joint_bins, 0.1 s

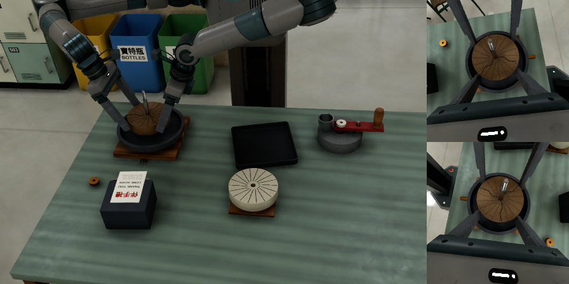R joints 91 71 -88 114 -71 75 -49, 514 -318 89, 0 42 -91, 100 0 -1, 101. L joints 110 1 -111 98 -72 43 1, 514 -211 90, 0 -41 -91, -100 -1 1, 101. Torso joints 598. Base. Camera 1606 220 961, -74 -19 -65, -18 98 -9

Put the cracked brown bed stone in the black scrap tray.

132 128 131 127 131 133 130 197 131 129 132 127 132 132 126 196 128 128 128 128
